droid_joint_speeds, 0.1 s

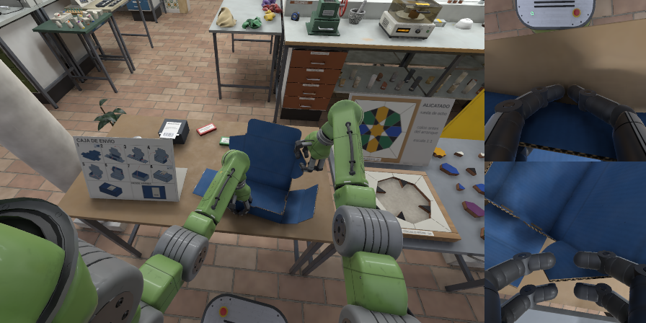R joints -5 16 66 22 54 -120 20, 622 -94 190, 9 25 -97, 87 45 19, 17, tips 18 -16 130, 18 16 130, -18 16 130, -18 -16 130. L joints -9 -10 61 39 47 -121 -40, 466 111 21, -15 -8 -99, 1 100 -8, 2, tips 18 9 147, 18 -9 146, -18 -10 146, -18 9 146. Torso joints 760. Base. Camera 103 16 801, 60 14 -78, 22 -97 0

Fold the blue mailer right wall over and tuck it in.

[0.08, -0.14, -0.11, 0.17, 0.11, 0.10, -0.62, 0.89, 0.000, -0.007, 0.013, 0.000, 0.001, 0.012, 0.000, 0.003, 0.012, 0.000, -0.001, 0.012, 0.00, 0.00, 0.00, 0.00, 0.00, 0.00, 0.00, 0.98, 0.000, 0.000, 0.000, 0.000, 0.000, 0.000, 0.000, 0.000, 0.000, 0.000, 0.000, 0.000, 0.000, 0.000, 0.000, 0.00]
